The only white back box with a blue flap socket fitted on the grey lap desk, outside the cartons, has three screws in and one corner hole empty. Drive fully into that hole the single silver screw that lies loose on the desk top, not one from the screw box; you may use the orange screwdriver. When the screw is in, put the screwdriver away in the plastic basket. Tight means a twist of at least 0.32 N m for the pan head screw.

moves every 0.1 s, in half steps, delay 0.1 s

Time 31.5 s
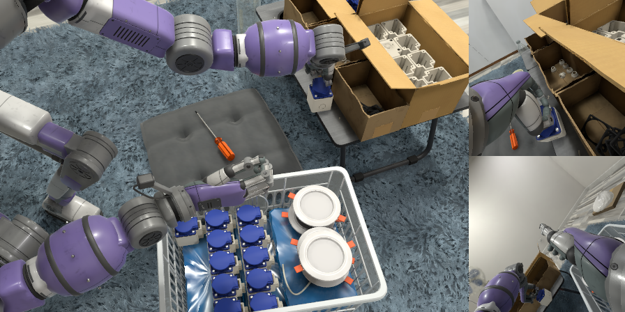C555 R496668368542500591591500458000t565596579i523580605m505584611r487578606e387673303 L548710453521598494526489404000t517464607i519448608m506457568r490459560e470651423

Lt501503500i500497500
Lt500506500i499491500m500500502r500500502
Lt500504500r500501504
Lt500501500m500500502r500501504
Lm500500502r500500503
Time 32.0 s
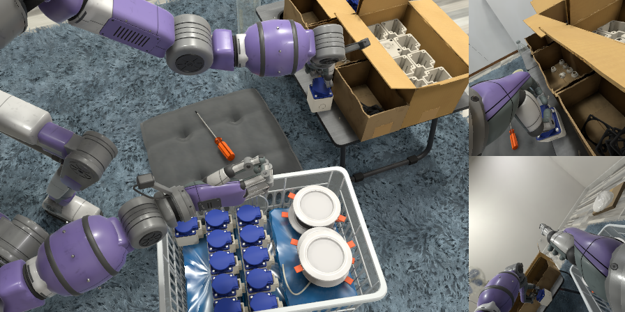C555 R496668368542500591591500458000t565596579i523580605m505584611r487578606e387673303 L548710453521598494526489404006t518469607i518439608m506457570r490460563e470651423

Lm500500502r500500502
Lm500500502
Lm500500502
Lm500500502
Lm500500502
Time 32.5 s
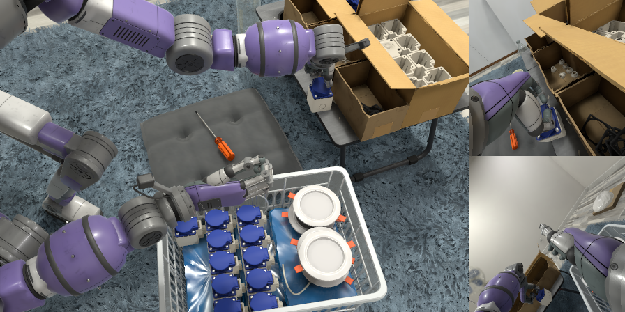C555 R496668368542500591591500458000t565596579i523580605m505584611r487578606e387673303 L548710453521598494526489404006t518468607i518438608m506457573r490460566e470651423

hold
L496490499t499506500i499495500
L491472496t499511500i499489500e481512512
L479458491502502492500t497514501i498485499
L466454488506502481500t497515507i498483508
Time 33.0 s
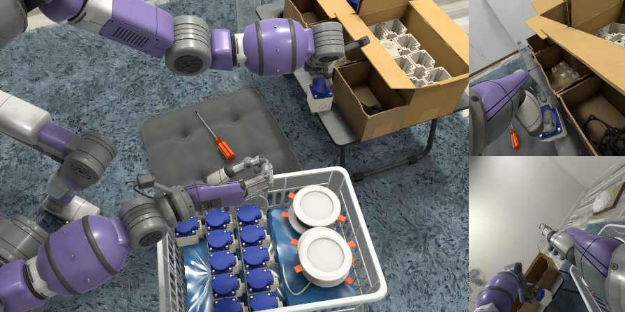C555 R496668368542500591591500458000t565596579i523580605m505584611r487578606e387673303 L547706453521597494526489404017t517475607i517430608m506457574r490460566e466655425

L456460486510502473500t497513510i498489509
L454470486513502468500
L456482486514502464500i500497503
L462494488514502464500t500502502
L472504490514502464500t501501500
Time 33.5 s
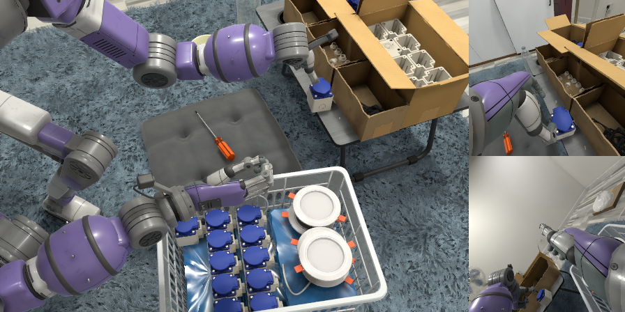C555 R496668368542500591591500458000t565596579i523580605m505584611r487578606e387673303 L537698449547588503521492403040t514491617i515415618m506457574r490460566e443669428

L479512491514502464500
L481516494514502464500
L483518494514502464500
L487516495512502472500
L489512495509502479500
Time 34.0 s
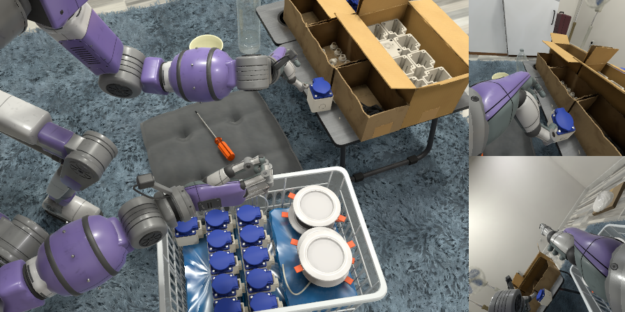C555 R496668368542500591591500458000t565596579i523580605m505584611r487578606e387673303 L532700448573568511517498402041t515492617i515414618m506457574r490460566e427674428

L493506496505502487500
hold
hold
hold
Lt500501501i500499501m500500501
Lt501505504i501494505m499499512r500501505
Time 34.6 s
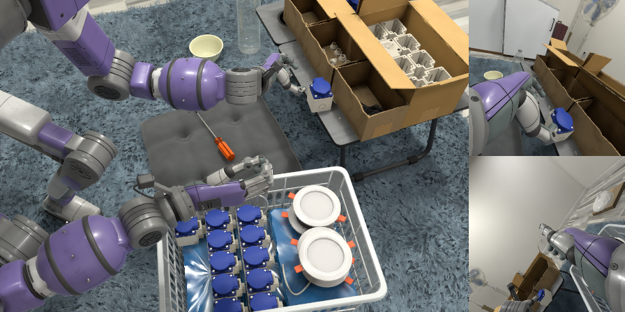C555 R496668368542500591591500458000t565596579i523580605m505584611r487578606e387673303 L531701447578562512516500401041t515492617i515414618m506457574r490460566e424674427

Lt501512507i503487507m498489532r500498526
Lt497516505i505487505m498460546r498471551
Lt500513502i505490502m499441537r497443549
Lt501508499m500449517r497442528
Lt502504499i501496499m500476502r500466506
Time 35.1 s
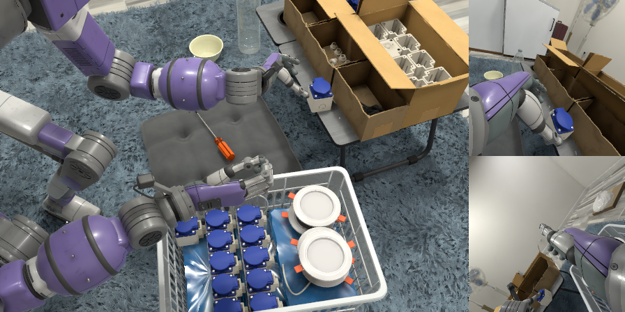C555 R496668368542500591591500458000t565596579i523580605m505584611r487578606e387673303 L531701447578562512516500401095t515510623i521396625m504403626r487412624e424674427

Lm500491499r501484498
Lr501490498
hold
hold
hold
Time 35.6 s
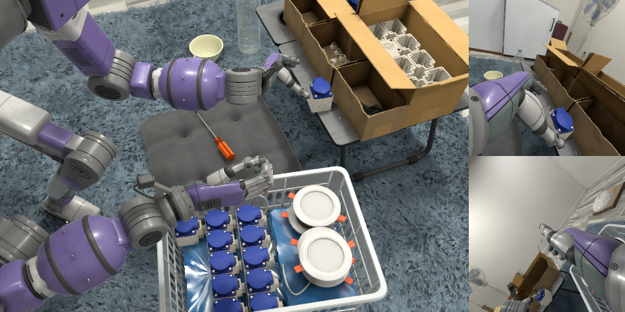C555 R496668368542500591591500458000t565596579i523580605m505584611r487578606e387673303 L531701447578562512516500401096t516512623i521397625m504394625r488393621e424674427

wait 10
L510514502t499494502i500502500m500505500r500504500
L521530505i500503500m500506500r500505500
L536546506i500502500r500505500
L541552507m500503501r500504500e546492496
L541550507m500501500
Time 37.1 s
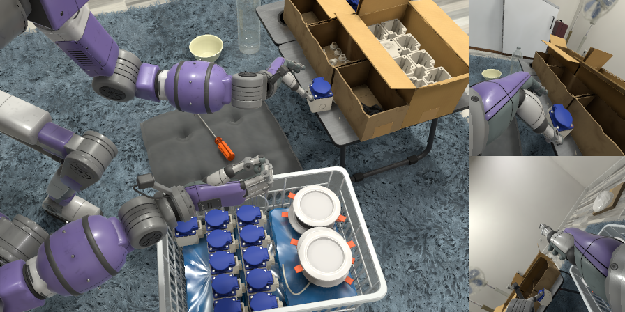C555 R496668368542500591591500458000t565596579i523580605m505584611r487578606e387673303 L537708448578562512516500401089t514506624i520404627m504400625r488398621e431673426

L535538508m500501500
L528528504t500497501i501493498
L521520505t501491501i500497499m500503500
L512510503t500500499i500497498m499500500
L504502501t500503499m500499500
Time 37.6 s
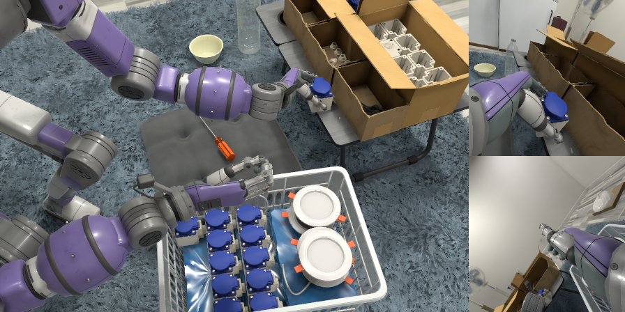C555 R496668368542500591591500458000t565596579i523580605m505584611r487578606e387673303 L545717450578562512516500401082t515500626i521404627m504402625r488400622e439671424

hold
Li501495498
Lt500497500i501495498m500503500r500503500
Lt500495500m500505500r500505500
Li500491498m500505500r500505500
Lt500496500m500505500r500505500
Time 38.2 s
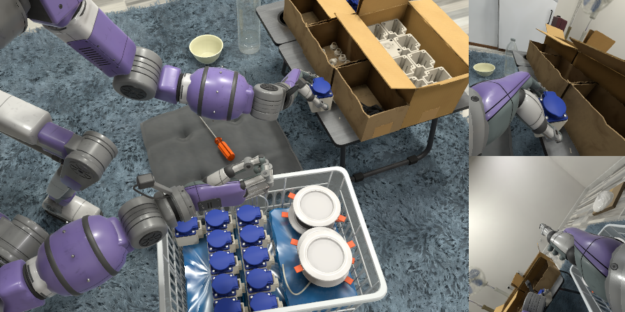C555 R496668368542500591591500458000t565596579i523580605m505584611r487578606e387673303 L545717450578562512516500401082t515502624i521405627m504404625r488404621e439671424

Lt500495500m500505500r500505500
Lm500505500r500505500
Lt500496500m500505500r500505500
Lt500496500m500501500r500505500
Lt500495500i500501500m500501500r500497500
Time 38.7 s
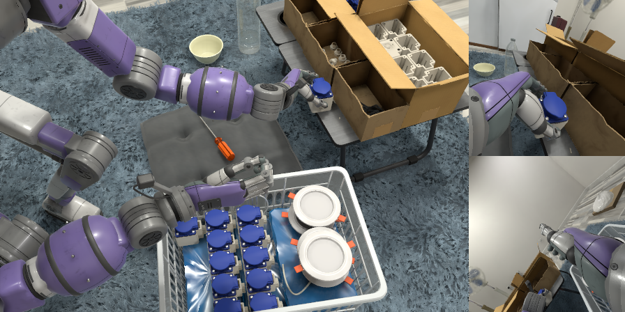C555 R496668368542500591591500458000t565596579i523580605m505584611r487578606e387673303 L545717450578562512516500401078t515497624i521398625m504410625r488412621e439671424

Lt501484500i500507502m500504500
Lt502472498i500514503m500510499
Lt502465495i500516502m500513498
Lt501470495m500517498
Lt500469493i499512500m501523497r500503500
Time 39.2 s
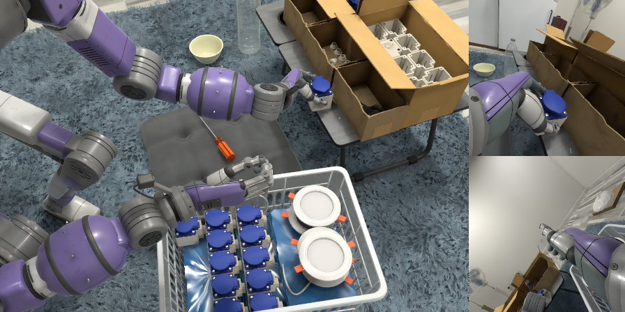C555 R496668368542500591591500458000t565596579i523580605m505584611r487578606e387673303 L545717450578562512516500401065t516489625i521411628m504406625r488408621e439671424

Lt500469493m501524497r500505500
Lt500469493m501525497
Lt500468493r500502500
hold
hold
L495492515500504500500
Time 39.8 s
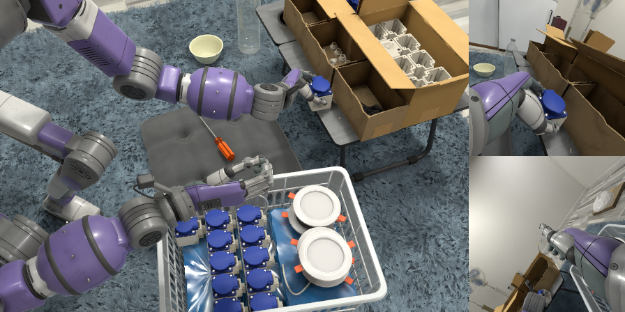C555 R496668368542500591591500458000t565596579i523580605m505584611r487578606e387673303 L545717450578562512516500401064t516488625i520413628m504406625r487411621e439671424

L489484532500508500500
L482486555500516500500
L475494568502524500500t499468493i500509500
L474498572502528500500
L474500572502530500500e455472584
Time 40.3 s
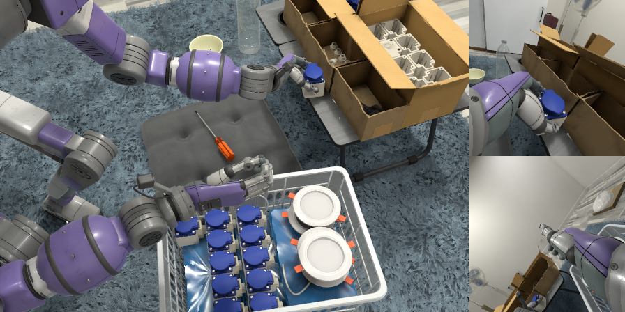C555 R496668368542500591591500458000t565596579i523580605m505584611r487578606e387673303 L540715463578562500500501400064t515488625i520413628m504406625r487411621e429669439

L477502567500526500500e465468576
L480506553500520500500e475472556
L486510536
L492512519500504500500
L496510507
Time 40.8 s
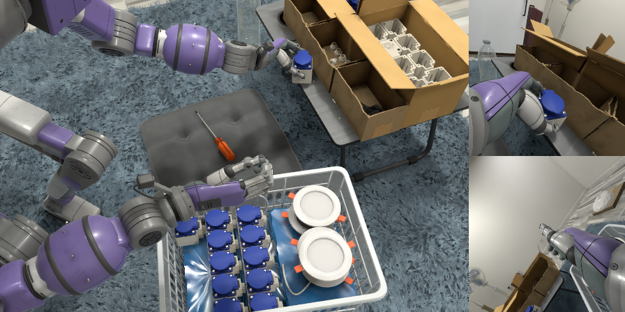C555 R496668368542500591591500458000t565596579i523580605m505584611r487578606e387673303 L536717475578562488484501401064t515488625i520413628m504406625r487411621e424664451

L499502504
Lt499468493i500509500
hold
L500502500t499476496i500507500m501516499
Lt500492499i500502500m500506500
Lt500501500i500499500m500499500r500499500
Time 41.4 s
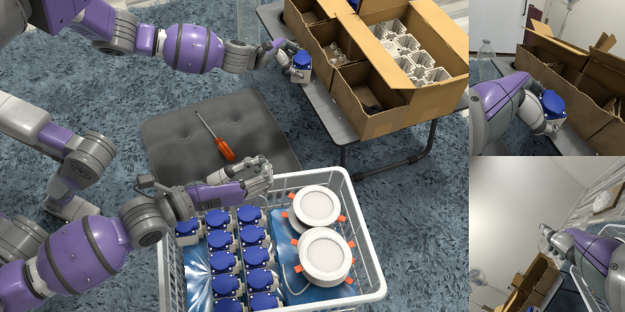C555 R496668368542500591591500458000t565596579i523580605m505584611r487578606e387673303 L536717475577562488484501401066t515489624i521412628m504405625r487411621e424664451

Lt500501500i500499501r500498500
Lt500501500m500499500r500497500
Lt500501500i500498500m500498500r500497500
Lt500506500i500495499m500495500r500495500
Lt500517499i500489497m500490500r500491500
Lt500519498i500484495m500492500r500491500
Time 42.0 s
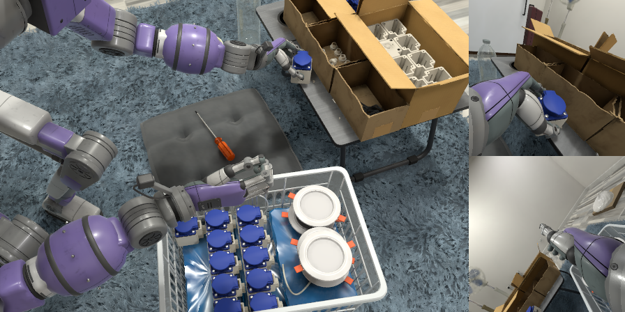C555 R496668368542500591591500458000t565596579i523580605m505584611r487578606e387673303 L536717475577562488484501401076t515495624i521408628m504401625r487406621e424664451

Lt500511499i500488496m500497500
Lt500502500i500492498m500502500
Lt500498501m500504500
Lt500498501
hold
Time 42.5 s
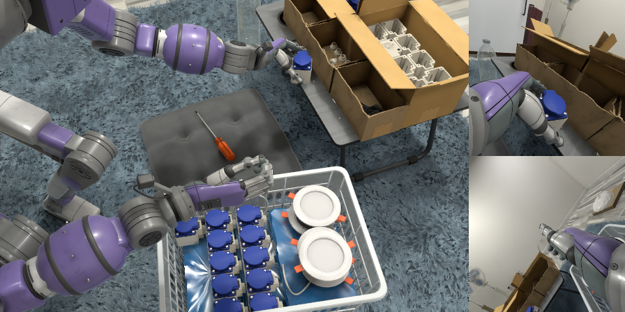C555 R496668368542500591591500458000t565596579i523580605m505584611r487578606e387673303 L536717475577562488484501401096t515509624i521395624m504398625r487399621e424664451

hold
L492488500i500502501
L481476502i500503501
L468462505i500504501
L460452506
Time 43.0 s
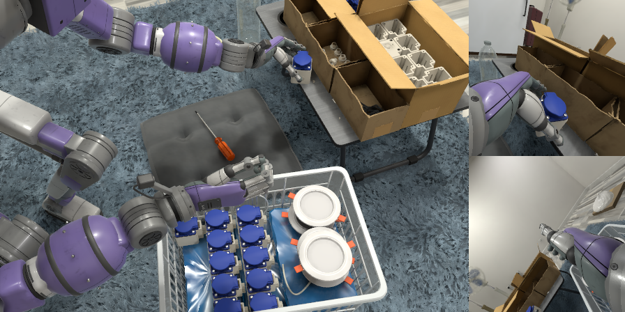C555 R496668368542500591591500458000t565596579i523580605m505584611r487578606e387673303 L533714475577562488484501401095t515508624i521398625m504399625r487399621e419663454

L456448507
L458452505e452474532
L469464503
L479474504
L489488502
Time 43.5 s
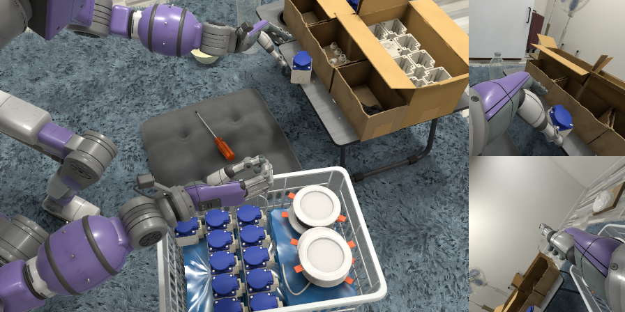C555 R496668368542500591591500458000t565596579i523580605m505584611r487578606e387673303 L523702477577562488484501401092t515508624i521403627m504399625r487399621e408657461

hold
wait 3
Lm500501500
Lt500501500i499494498m500515499r500508501
Lt500502499i497493497m500539486r500535494
Lt500504499i495492497m502551463r502555472
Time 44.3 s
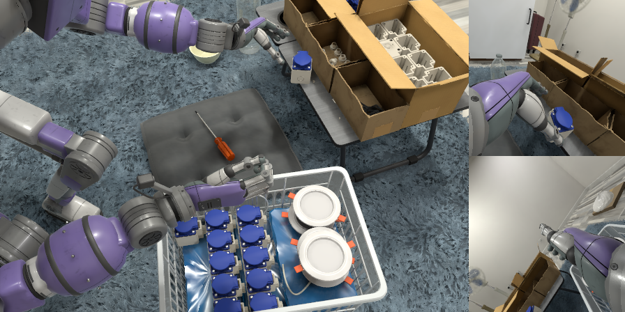C555 R496668368542500591591500458000t565596579i523580605m505584611r487578606e387673303 L522701477577562488484501401088t515509624i520402627m504408625r487404622e408657461

Li496493497m503539453r503549448
Lm502518465
hold
Lr500501493
Lr500500495
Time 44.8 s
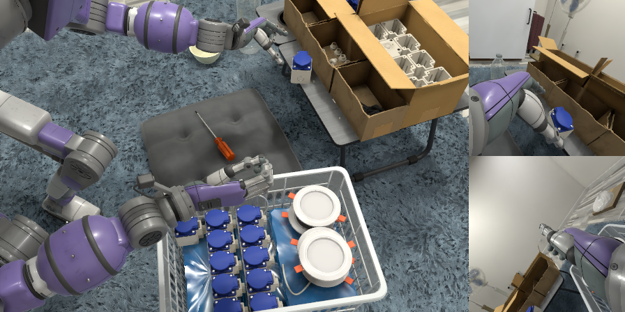C555 R496668368542500591591500458000t565596579i523580605m505584611r487578606e387673303 L522701477577562488484501401069t515512623i515399625m506456575r490460570e408657461

Lm500500499
Lr500499498
Lt500497501i500499500
L494504499502502502500t500490501i500505500
L483512494505508507500t500485501i500511500
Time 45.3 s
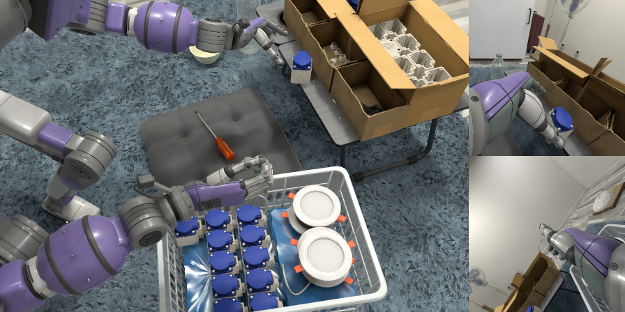C555 R496668368542500591591500458000t565596579i523580605m505584611r487578606e387673303 L522702477577563488484501401065t515508624i515400626m506456574r490460566e408657461

L469522491508514512500i500511497
L456530486511520517500t500491496i500511490
L448536485514524521500t500491490i500512483
L446540484515526524500t501489483i501511485e475462529
L445540482513526523500t500491486i501510492e479462528
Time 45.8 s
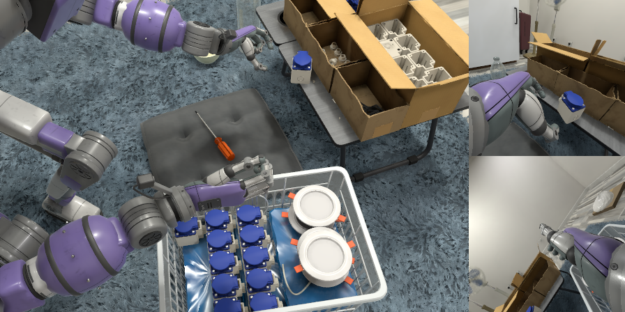C555 R496668368542500591591500458000t565596579i523580605m505584611r487578606e387673303 L510710474563576483466508406034t516488615i516422610m506456574r490460566e401650466

L445540482514526521500t500490491i501510498e482466525
L443544481514526521500t501490497i501505500
L445548482515528524500t501492499i500505500
L446554484515528524500t500498500i500503500
L448560485513526523500
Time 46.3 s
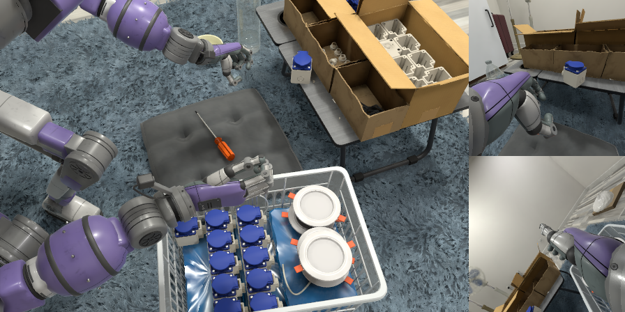C555 R496668368542500591591500458000t565596579i523580605m505584611r487578606e387673303 L494723469542589481442510419017t517476606i517432608m506456574r490460566e398643471

L450564485513524523500t501500500e511494506
L450570485513526523500t501497500e516500503
L450580487515526524500t500498499i500503499e517508498
L452588487515526524500t500495498i501506498m500500497r500500497e519522488
L454590488514526521500t500499500i500501500m501500500r500500499e520530482
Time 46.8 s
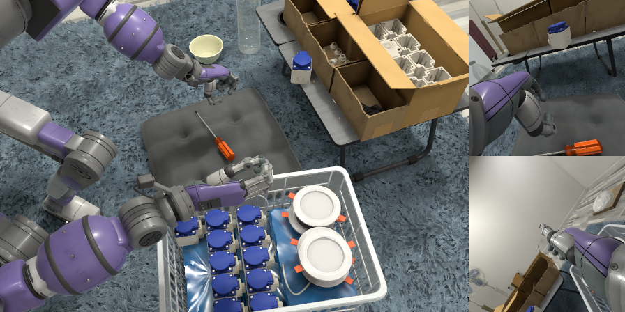C555 R496668368542500591591500458000t565596579i523580605m505584611r487578606e387673303 L480743466518597487423506436013t517474606i518435607m506457573r490460566e401645470

L454594488512526521500t500499501i499498501m500500501r500500501e522538474
L463596492511520517500i499497501r500500502e523548462
L479592495508512512500i500498500
L488580497
L496558499502502502500
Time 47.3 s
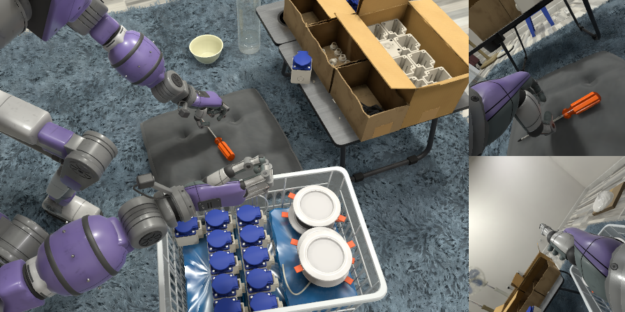C555 R496668368542500591591500458000t565596579i523580605m505584611r487578606e387673303 L472767464504600493414500449013t517473607i517433608m506457574r490460566e406658459

L498534500
hold
hold
hold
hold
L502510500
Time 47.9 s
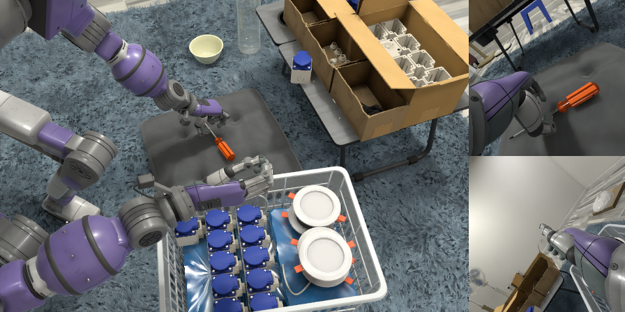C555 R496668368542500591591500458000t565596579i523580605m505584611r487578606e387673303 L471772464504600494414500449013t517473607i517433607m506457574r490460566e407662455

L502522500
L502526500498500498500
L502526500
L500522500
L498520498
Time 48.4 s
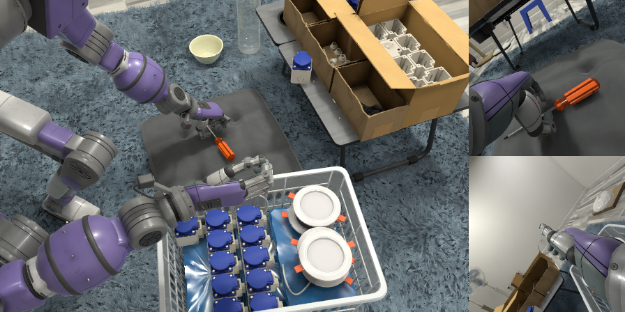C555 R496668368542500591591500458000t565596579i523580605m505584611r487578606e387673303 L472777464505600493414500449013t517473607i517433607m506457574r490460566e409668445

L496512499500500502500
hold
hold
hold
Lt500497499i500502500
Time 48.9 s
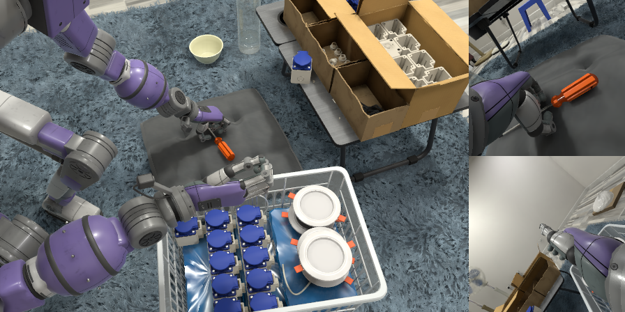C555 R496668368542500591591500458000t565596579i523580605m505584611r487578606e387673303 L471779464504600492414499449013t517473607i517433607m506457574r490460566e410669443

Lt500495499i500505500
Lt500495500
Li501505500
Li501505500
Li500505500
Lt500498500i500505500
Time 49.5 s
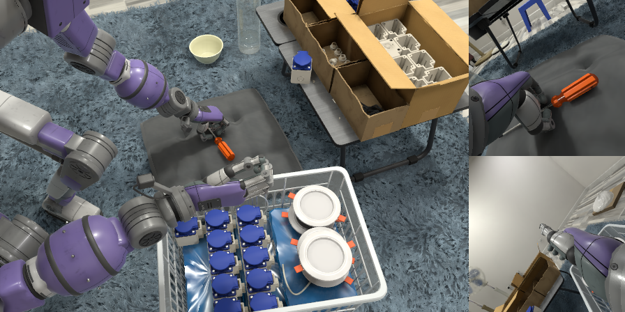C555 R496668368542500591591500458000t565596579i523580605m505584611r487578606e387673303 L471779464504600492414500449004t517467607i518440608m506457574r490460566e410669443

Lt500497500i500505500
Lt501497500i501505500
Lt501497500i501505500
Lt500497500i500504500
Lt500497500
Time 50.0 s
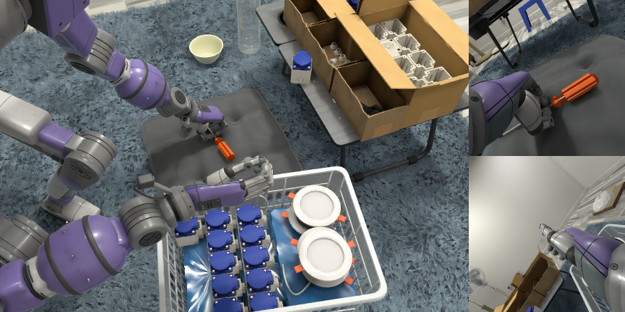C555 R496668368542500591591500458000t565596579i523580605m505584611r487578606e387673303 L471779464504600492414500449000t518464607i519447608m506457574r490460566e410669443

Lt500501499i500501499
Lt500497497i501505497m500500499r500500499
Lt501493495i502509494m500500497r500500497
Lt501489494i502511493
Lm500500497r500500497
